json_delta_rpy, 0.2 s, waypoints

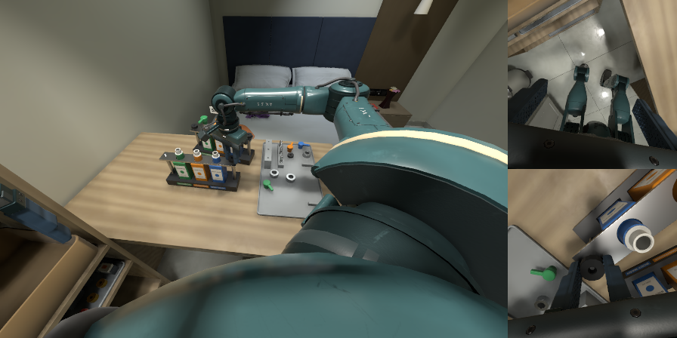R 464 -326 145, 0 -1 -100, 99 16 0, 28. L 334 112 331, 0 0 -100, 0 -100 0, 110. Base. Head -45 45. Camera 87 -58 544, 50 -50 -71, -71 -71 0

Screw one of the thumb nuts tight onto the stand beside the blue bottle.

{"right": {"position": {"x": 0.1, "y": -0.2, "z": 0.3}, "rotation": {"roll": 0.2, "pitch": -0.7, "yaw": -27.0}, "grip": 0.17}, "left": {"position": {"x": 0.0, "y": 0.0, "z": 0.2}}, "base": {"forward": 0.1, "left": 0.0, "turn_left": 0.0}, "head": {"pan": 0.1, "tilt": 0.0}}
